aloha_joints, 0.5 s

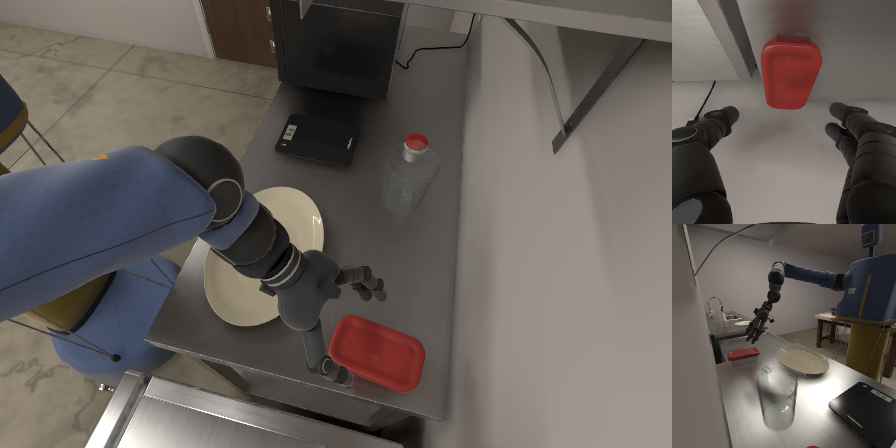R joints 105 27 -115 95 -60 -24 72, 983 -133 160, 60 -7 -79, 12 99 0, 119, tips 0 -72 176, 15 70 178, -15 70 178. Torso joints 770. Camera 970 -301 720, -10 54 -84, 97 23 3
[1.831, 0.478, -2.006, 1.651, -1.041, -0.426, 1.249, 0.78, 0.000, -0.072, 0.176, 0.015, 0.070, 0.178, -0.015, 0.070, 0.178, 0.770]

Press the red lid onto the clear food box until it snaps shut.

[1.876, 0.503, -1.994, 1.734, -1.101, -0.417, 1.311, 0.79, 0.000, -0.072, 0.176, 0.015, 0.070, 0.178, -0.015, 0.071, 0.178, 0.769]
